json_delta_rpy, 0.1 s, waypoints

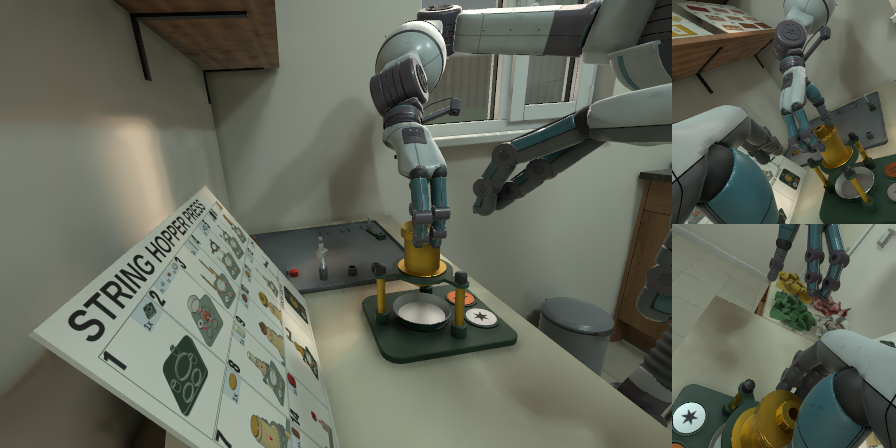R 596 -29 180, 0 -1 -100, 12 99 -1, 60, tips 22 17 153, 34 98 155, 9 98 154. L 535 192 234, 26 -36 -89, -51 73 -45, 119, tips 21 14 152, 30 -130 154, 6 -130 154. Base. Camera 742 435 344, -1 -95 -30, -100 4 -7

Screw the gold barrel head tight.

{"right": {"position": {"x": -0.3, "y": 0.3, "z": 0.2}, "rotation": {"roll": 0.5, "pitch": -0.3, "yaw": -16.6}, "grip": 0.39, "thumb": {"thumb_x": 0.7, "thumb_y": 18.5, "thumb_z": -2.1}, "index": {"index_x": -1.0, "index_y": -9.8, "index_z": -0.9}, "middle": {"middle_x": -0.1, "middle_y": -8.6, "middle_z": -1.8}}, "left": {"position": {"x": 0.6, "y": 0.3, "z": -0.1}, "rotation": {"roll": 0.5, "pitch": 0.4, "yaw": 0.0}, "thumb": {"thumb_x": 0.0, "thumb_y": -0.1, "thumb_z": 0.0}, "index": {"index_x": 0.0, "index_y": 0.2, "index_z": 0.1}, "middle": {"middle_x": 0.0, "middle_y": 0.2, "middle_z": 0.0}}, "base": {"forward": 0.1, "left": 0.1, "turn_left": 0.0}}
